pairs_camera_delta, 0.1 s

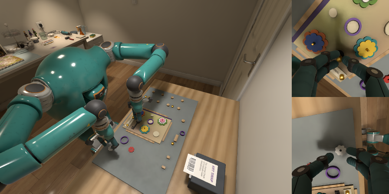R -167 218 645, 3 74 67, -83 -36 43, 26, tips 0 -22 146, 12 20 147, -12 20 147. L -43 117 758, 2 74 67, 30 64 -71, 5, tips 0 12 145, 12 -9 146, -12 -11 146. Base. Camera 641, -3 -74 -67

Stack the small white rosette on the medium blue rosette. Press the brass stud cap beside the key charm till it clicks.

R: position x=+0 y=+0 z=+0 thumb thumb_x=+0 thumb_y=+0 thumb_z=+0 index index_x=+0 index_y=+0 index_z=+0 middle middle_x=+0 middle_y=+0 middle_z=+0 | L: position x=+2 y=+2 z=+3 grip=-3 thumb thumb_x=+0 thumb_y=-2 thumb_z=-1 index index_x=+0 index_y=+0 index_z=+0 middle middle_x=+0 middle_y=+2 middle_z=-1
